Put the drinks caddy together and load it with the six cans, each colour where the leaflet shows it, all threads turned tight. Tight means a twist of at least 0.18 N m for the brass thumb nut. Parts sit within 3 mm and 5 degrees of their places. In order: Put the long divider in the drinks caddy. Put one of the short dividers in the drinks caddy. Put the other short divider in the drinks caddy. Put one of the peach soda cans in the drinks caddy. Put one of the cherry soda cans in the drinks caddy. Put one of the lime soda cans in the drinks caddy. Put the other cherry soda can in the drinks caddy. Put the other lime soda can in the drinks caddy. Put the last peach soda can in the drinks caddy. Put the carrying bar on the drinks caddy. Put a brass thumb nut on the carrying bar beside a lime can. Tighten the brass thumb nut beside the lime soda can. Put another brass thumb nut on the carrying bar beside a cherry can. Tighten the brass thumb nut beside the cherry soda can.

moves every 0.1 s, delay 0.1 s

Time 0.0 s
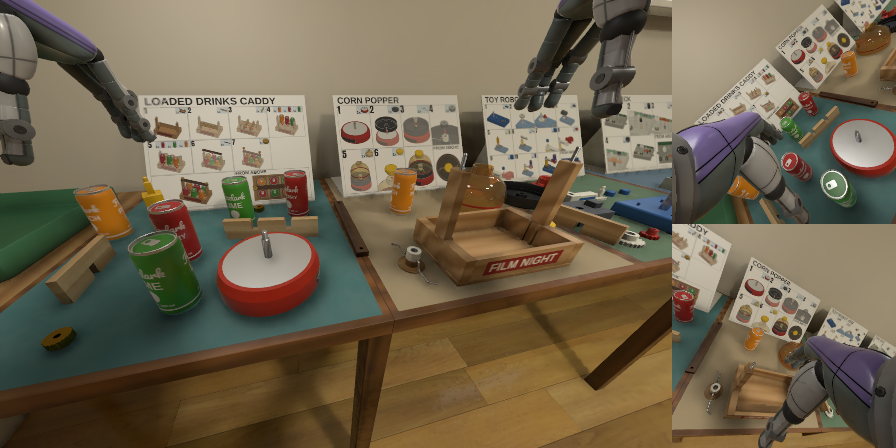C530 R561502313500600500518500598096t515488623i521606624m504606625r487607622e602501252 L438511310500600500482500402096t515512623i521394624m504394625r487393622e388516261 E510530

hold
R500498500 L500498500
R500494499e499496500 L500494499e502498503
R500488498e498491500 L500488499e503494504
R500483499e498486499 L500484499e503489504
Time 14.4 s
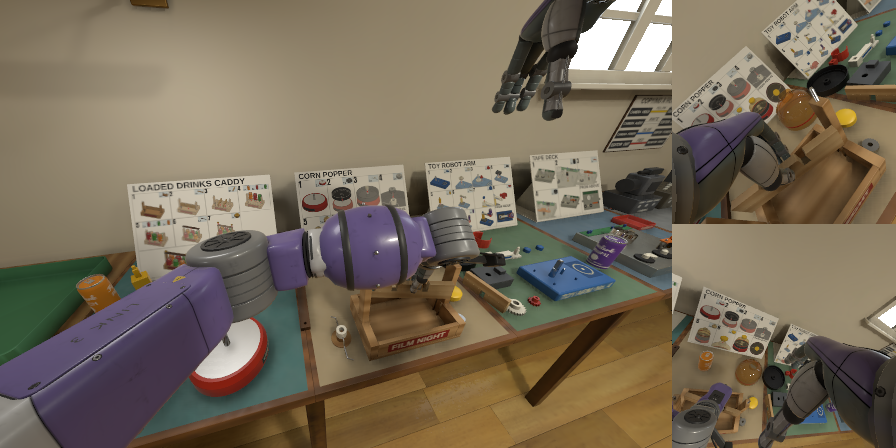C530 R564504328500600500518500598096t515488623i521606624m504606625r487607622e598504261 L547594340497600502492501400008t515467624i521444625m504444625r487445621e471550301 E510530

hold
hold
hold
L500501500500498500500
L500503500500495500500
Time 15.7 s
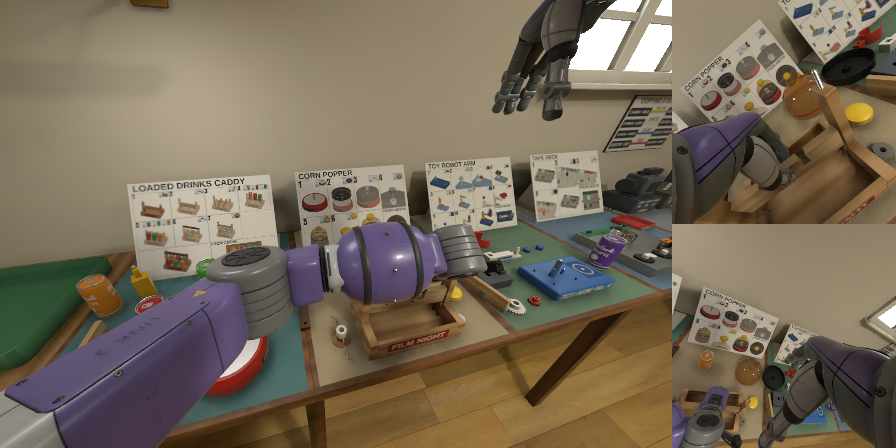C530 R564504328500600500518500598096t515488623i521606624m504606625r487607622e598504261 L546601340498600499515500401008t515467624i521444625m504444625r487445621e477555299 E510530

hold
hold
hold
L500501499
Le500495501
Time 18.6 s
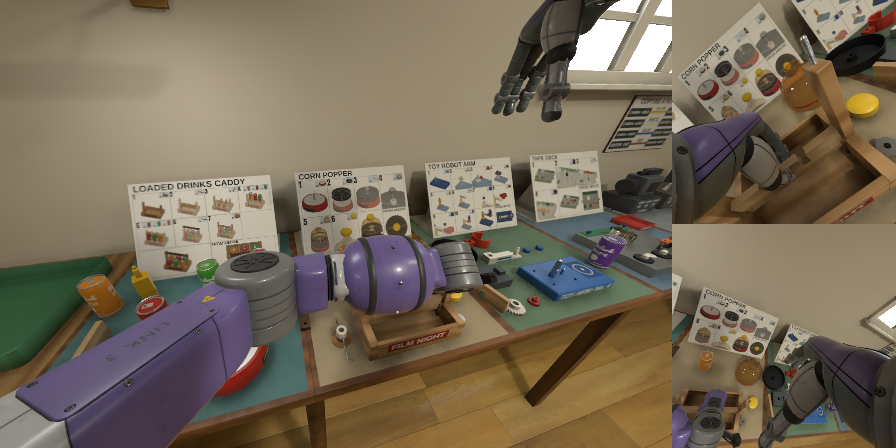C530 R564504328500600500518500598096t515488623i521606624m504606625r487607622e598504261 L546609340498600498519499402008t515467624i521444625m504444625r487445621e479557298 E510530

L500505500
L500505500
L500506500
L500506500
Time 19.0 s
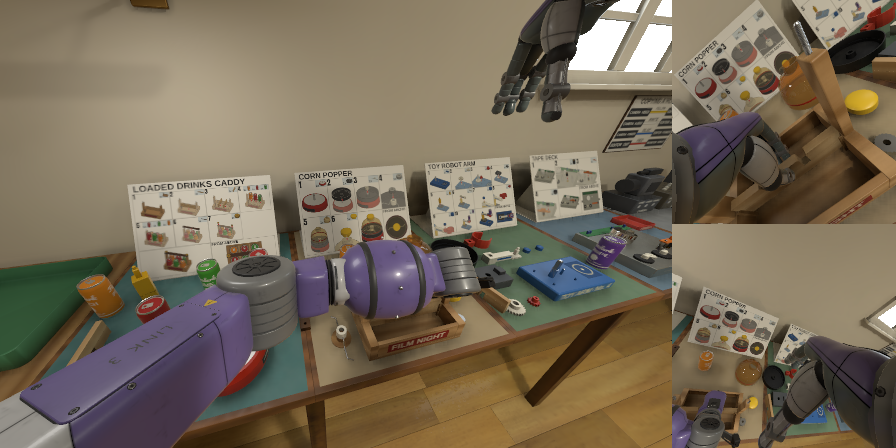C530 R564504328500600500518500598096t515488623i521606624m504606625r487607622e598504261 L546612340498600498519499402008t515467624i521444625m504444625r487445621e479558298 E510530

L500506500
L500506500
L500504500
hold
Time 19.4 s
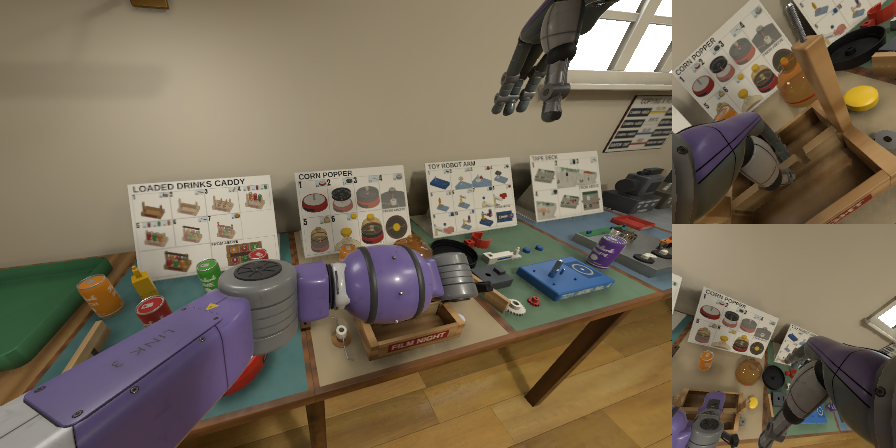C530 R564504328500600500518500598096t515488623i521606624m504606625r487607622e598504261 L546614340498600498519499402008t515467624i521444625m504444625r487445621e479559297 E510530

hold
E504502
E524512
E554528
Lt500490497i500506498m500505498r500502499 E583543
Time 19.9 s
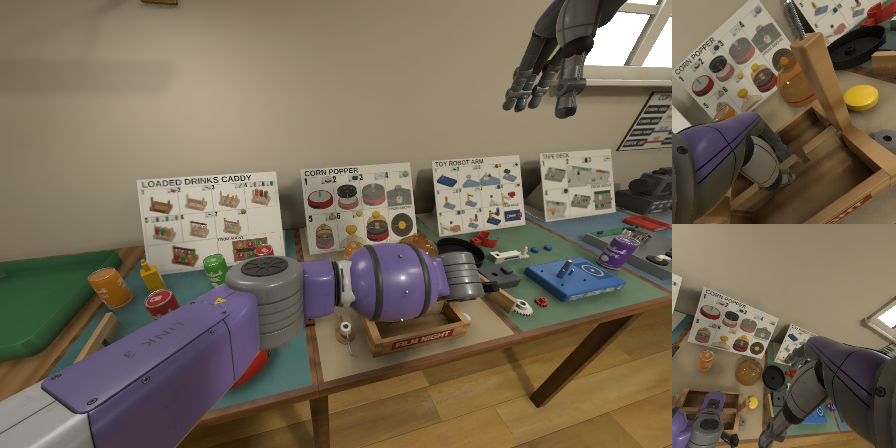C531 R569504325500600500523500597096t515488623i521606624m504606625r487607622e600503257 L552614338498600498515499401007t515467624i521444625m504445625r487445621e483559298 E513531

E597551
E588546
L500501500501500500500 E559531
hold
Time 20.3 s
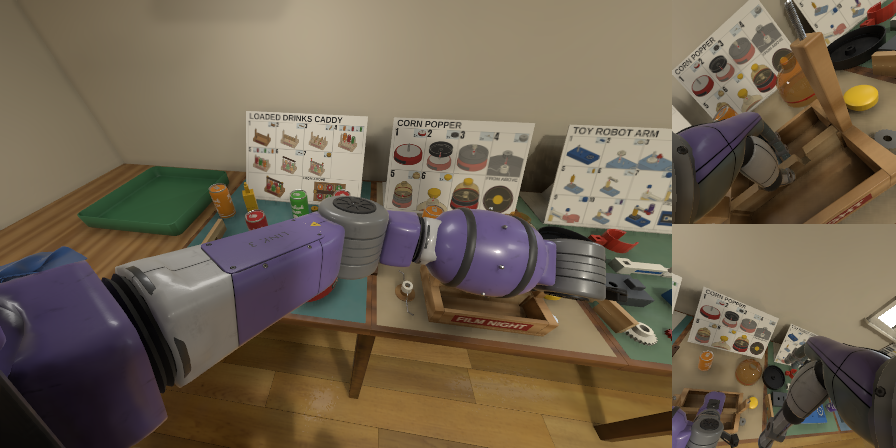C543 R601499296500600500557500582096t515488623i521606624m504606625r487607622e605498221 L590609314497600500477499403008t515467625i521444625m504445625r487445621e511554302 E534543

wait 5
Lt500491498i500505498m500504498r500501500
Lt500497499i500502499m500501499r500501500
Lt500501500i500499500m500499500r500499500
Lt500501500r500498500
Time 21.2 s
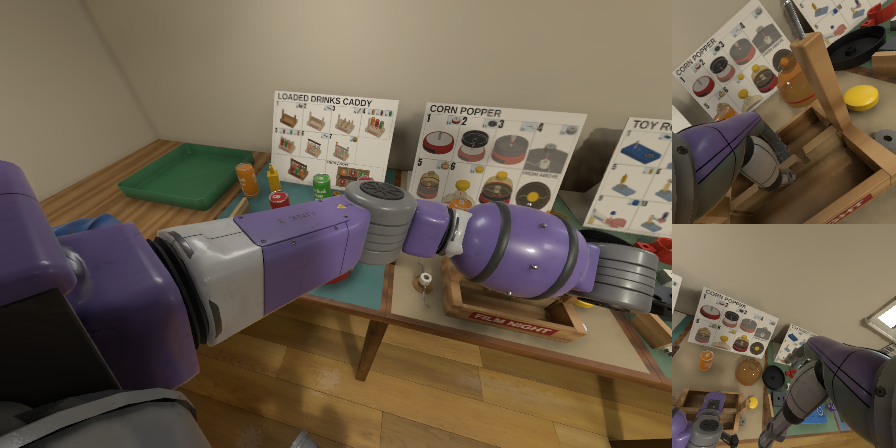C545 R606498290500600500562500578096t515488623i521606624m504606625r487607622e605497214 L596608308497600500471500404009t515468625i521444625m504444625r487445621e516553302 E538545

Lt500501500i500498500m500498500r500497500
Lt500502500i500497500m500497500r500497500
Lt500505500i500494500m500494500r500494500
Li500493500m500492500r500492500
Lt500501499
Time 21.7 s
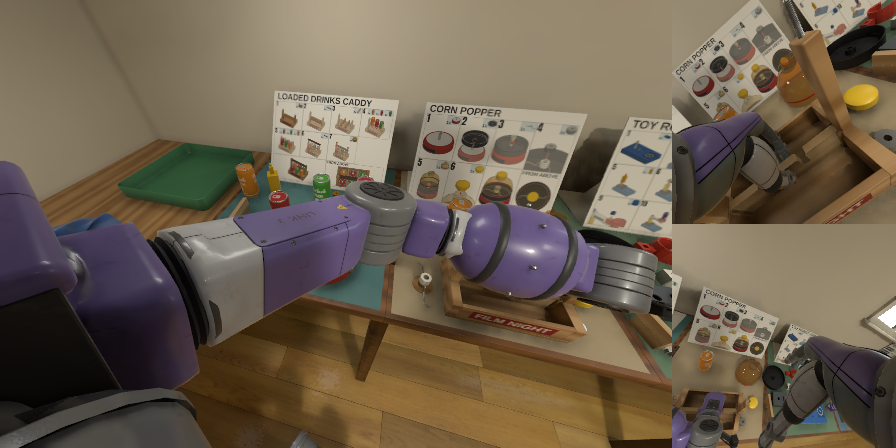C545 R606498290500600500562500578096t515488623i521606624m504606625r487607622e604497214 L596608308497600501471500404015t515471625i521440625m504441625r487441621e516553302 E538545

hold
R500500499 L500498500t500499500
R503500489e503498487 L500488500e501491503
R507500477500501500500e506498475 L500476500e501485505
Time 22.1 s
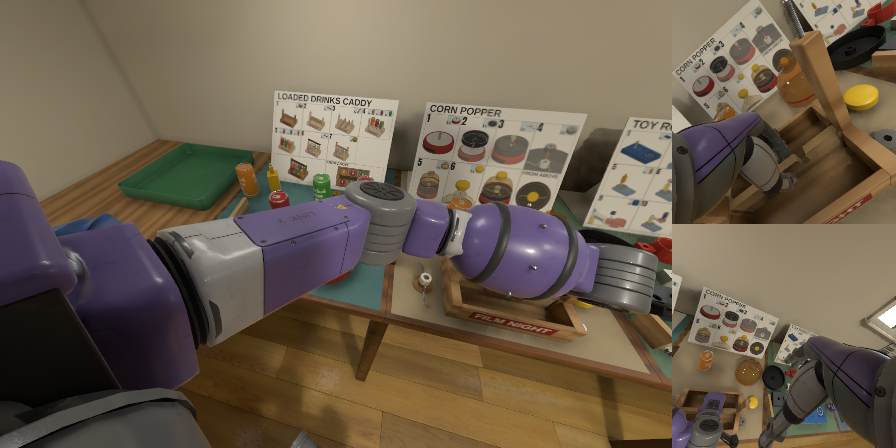C545 R606498290500600500562500578096t515488623i521606624m504606625r487607622e605497214 L596608308497600501471500404022t515472624i521435625m504435625r487435621e516553302 E538545

R512499463500503500500 L500462500e503480506
R515500454500503500500 L501453500e503469507
R515501451500503500500 L500449500e503459507
R516503449500503500500 L500446500e502455505
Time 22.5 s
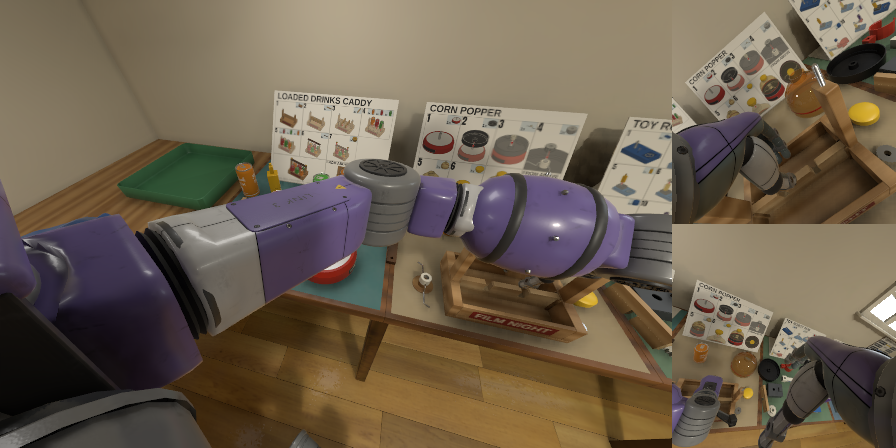C545 R610498276500600500565500576096t515488623i521606624m504606625r487607622e608498202 L596594308498600501471500404023t515472624i521435625m504435625r487435621e517544305 E538545

R514514453499503500500 L500448500e503458501
R514525458500503500500 L500450500e501460499
R511536467500503501500 L500461500e500471498
R508544474499503501500 L500472500e501478497
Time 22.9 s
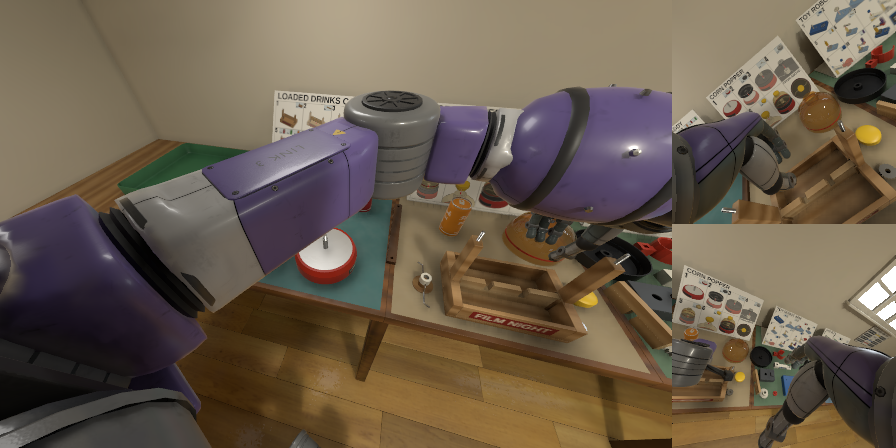C545 R616504256501600501568499573096t515488623i521606624m504606625r487607622e611506183 L596571308498600501471500404022t515472624i521435625m504435625r487435621e517526306 E538545

R506548482499503500500 L501485500
R505550487500503500500
R504552490500503501500
R502551493500503501500
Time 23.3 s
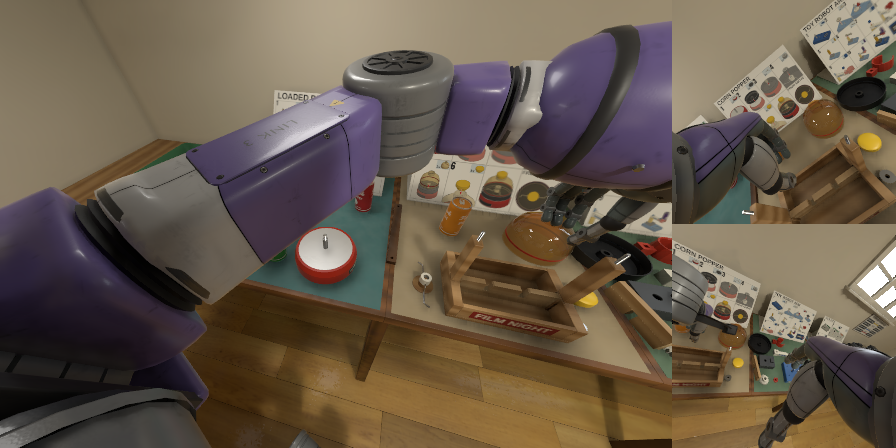C545 R619524247501600500571499570096t515488623i521606624m504606625r487607622e611518168 L596563308497600500471500404022t515472624i521435625m504435625r487435621e517520305 E538545

R501551496500503500500
R501549497500502500500
R501540498500502500500
R500527499
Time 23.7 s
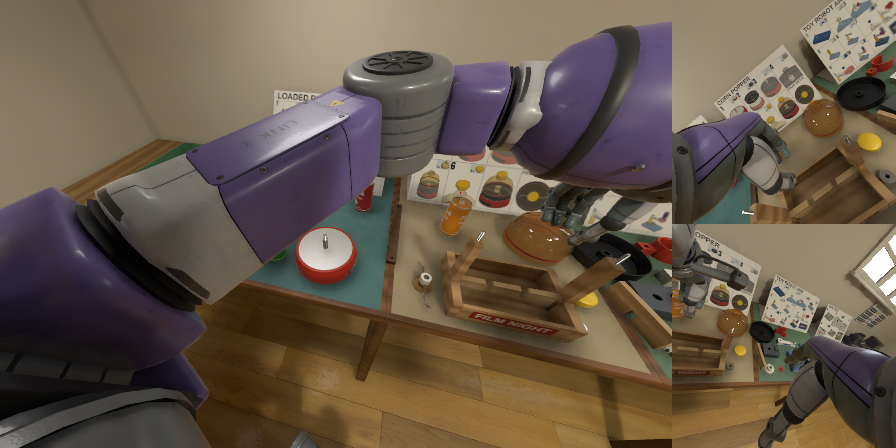C545 R620545245500600500574500567096t515488623i521606624m504606625r487607622e608525158 L596563308497600500471500404022t515472624i521435625m504435625r487435621e517520305 E538545

R500515500500501500500
hold
R500501500
R500500500
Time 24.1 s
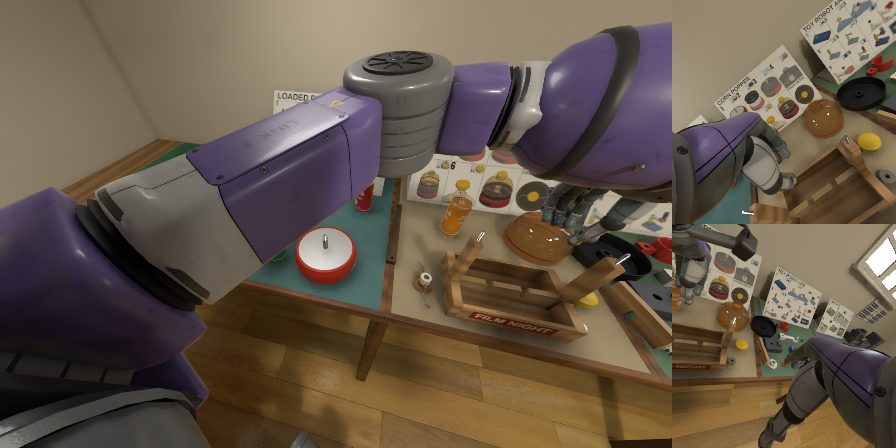C545 R620553244500600500575500566096t515488623i521606624m504606625r487607622e607527156 L596563308497600500471500404022t515472624i521435625m504435625r487435621e517520305 E538545

hold
Lt500503501i500495502m500498501
Lt500515502i501482503m500489502r501510494
Lt500528501i502469501m501475503r502524476
Lt500534498i502468498m502468501r502524460
Lt500526496i502478496m502471498r502513456
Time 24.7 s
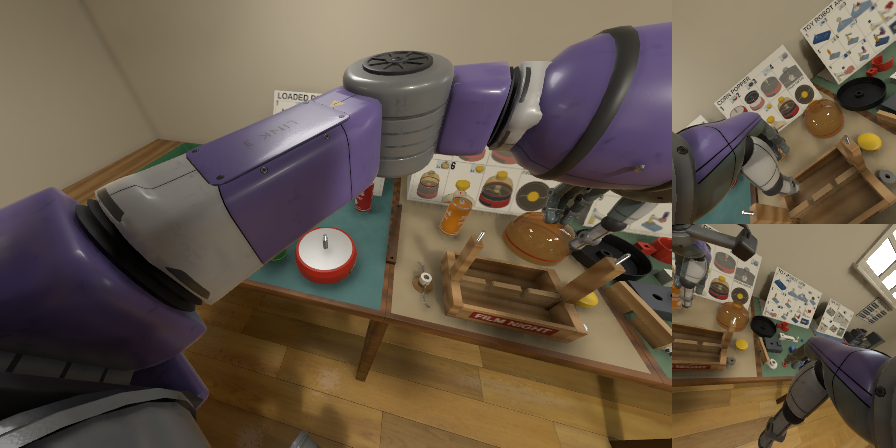C545 R620553244500600500575500566096t515488623i521606624m504606625r487607622e607527156 L596563308497600501471500404052t515486627i522416628m504423627r488447612e517520305 E538545

Lr501502471
hold
Lr500500495
Lr500500498
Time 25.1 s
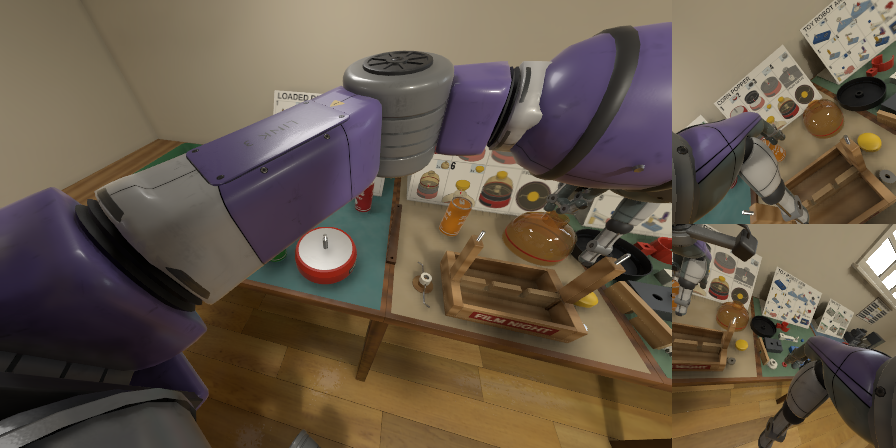C545 R620553244500600500575500566096t515488623i521606624m504606625r487607622e607527156 L596563308497600501471500404096t515511623i524397625m506395626r490460569e517520305 E538545

hold
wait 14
L489494504500503501500t500488502i500505501m500505500
L477488508500506501500t500483502i500511501m500511500
L463488512500508501500t500483501i500510500m500512500
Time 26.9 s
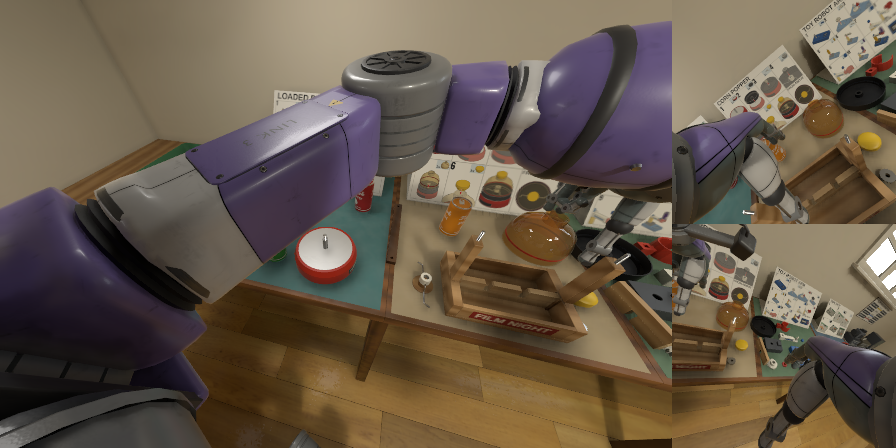C545 R620553244500600500575500566096t515488623i521606624m504606625r487607622e607527156 L595563309497600501469500405096t515510623i524398626m506395625r490460566e516520307 E538545

L453492515500510501500t500488500m501512500e454495533
L449496517500511502500t500488500i500506499m501512500e448495532
L448498517500511502500t500486500i500510500m500512500
L447499517500512502500t500486500i500511500m500512500
